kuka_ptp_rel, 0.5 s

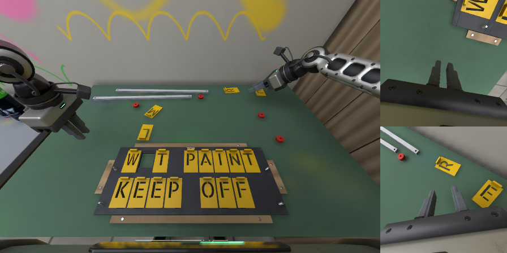R joints 83 53 -89 69 -66 51 -42, 616 -286 72, 44 49 -75, 74 -67 -1, 35. L joints 124 77 -124 122 -84 86 -47, 351 327 90, 0 0 -100, -100 0 0, 14. Torso joints 386. Base. Head 0 50. Camera 117 0 395, 65 0 -76, 0 -100 0

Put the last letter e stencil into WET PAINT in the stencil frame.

R: PTP_REL {A1 5.64, A2 -13.84, A3 -18.15, A4 -18.08, A5 -26.35, A6 -16.06, A7 59.33}
L: PTP_REL {A1 0.16, A2 0.01, A3 0.10, A4 0.05, A5 0.13, A6 0.19, A7 0.05}
SET_torso({t1 -1.1})
